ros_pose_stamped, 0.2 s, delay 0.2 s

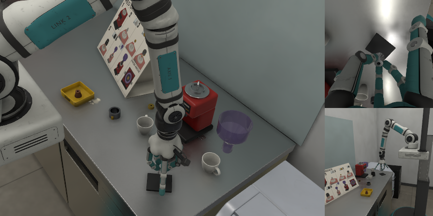R 464 -134 86, 0 0 -100, -56 83 0, 16, tips 0 -16 146, 100 -32 140, 9 13 146, -9 13 147, -99 -32 140. Base. Camera -45 -662 975, 50 56 -66, 79 -60 9
pose: {position: {x: 0.4638, y: -0.1336, z: 0.0864}, orientation: {x: -0.292, y: 0.956, z: -0.002, w: 0.000}}
gripper: {position: 0.0157}
thumb: {thumb_x: 0.0000, thumb_y: -0.0158, thumb_z: 0.1464}
index: {index_x: 0.0998, index_y: -0.0324, index_z: 0.1401}
middle: {middle_x: 0.0095, middle_y: 0.0128, middle_z: 0.1464}
ring: {ring_x: -0.0088, ring_y: 0.0132, ring_z: 0.1469}
little: {little_x: -0.0989, little_y: -0.0321, little_z: 0.1404}
base: {forward: 0.0000, left: 0.0000, turn_left: 0.000}

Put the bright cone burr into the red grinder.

pose: {position: {x: 0.5087, y: -0.1068, z: 0.1647}, orientation: {x: -0.288, y: 0.958, z: 0.001, w: -0.003}}
gripper: {position: 0.0004}
thumb: {thumb_x: 0.0000, thumb_y: -0.0028, thumb_z: 0.1394}
index: {index_x: 0.0994, index_y: -0.0322, index_z: 0.1407}
middle: {middle_x: 0.0025, middle_y: 0.0037, middle_z: 0.1404}
ring: {ring_x: -0.0018, ring_y: 0.0021, ring_z: 0.1399}
little: {little_x: -0.0972, little_y: -0.0313, little_z: 0.1413}
base: {forward: 0.0000, left: 0.0000, turn_left: -0.001}
